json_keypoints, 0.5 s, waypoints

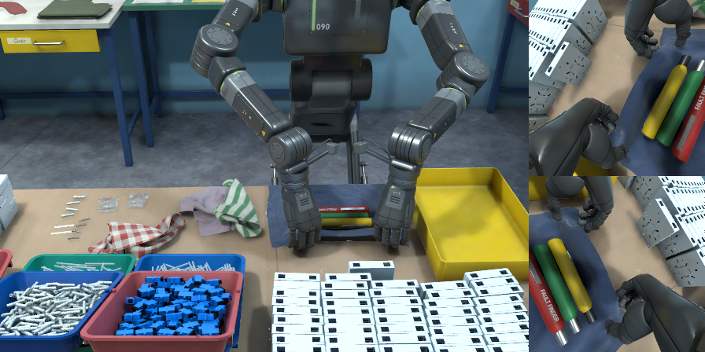R 557 -131 23, -39 -17 -91, 80 43 -42, 30, tips 15 24 124, 21 69 125, 4 69 125, -13 70 121, -28 72 109. L 561 65 25, -38 17 -91, -80 43 42, 30, tips 15 -24 124, 21 -69 126, 4 -70 126, -13 -70 122, -28 -72 110. Base. Camera 1562 -225 808, -85 1 -53, 2 100 -1
{"right": {"points": [604.3, -111.6, 131.7, 537.4, -142.2, 33.7, 577.6, -120.8, 12.5], "thumb": [14.9, 24.0, 124.3], "index": [21.2, 69.1, 125.4], "middle": [3.8, 69.3, 125.4], "ring": [-12.6, 69.8, 121.4], "little": [-27.8, 72.1, 109.4]}, "left": {"points": [607.4, 44.9, 134.4, 541.2, 76.0, 36.0, 581.5, 54.7, 14.9], "thumb": [14.6, -24.2, 124.1], "index": [20.9, -69.3, 125.9], "middle": [3.7, -69.7, 125.6], "ring": [-13.0, -69.6, 121.9], "little": [-27.5, -71.7, 109.5]}, "base": [0.0, 0.0, 0.000]}

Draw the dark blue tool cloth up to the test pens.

{"right": {"points": [600.8, -111.2, 131.5, 536.2, -140.7, 32.2, 572.4, -121.4, 13.2], "thumb": [14.9, 28.0, 123.9], "index": [21.2, 67.1, 125.4], "middle": [3.8, 67.3, 125.4], "ring": [-12.6, 65.8, 121.4], "little": [-27.8, 67.6, 109.4]}, "left": {"points": [604.3, 45.4, 134.2, 540.5, 75.0, 34.4, 576.3, 55.9, 15.9], "thumb": [15.1, -27.7, 123.6], "index": [20.9, -65.8, 124.9], "middle": [3.7, -67.2, 124.6], "ring": [-12.0, -65.2, 121.9], "little": [-27.5, -67.2, 109.5]}}
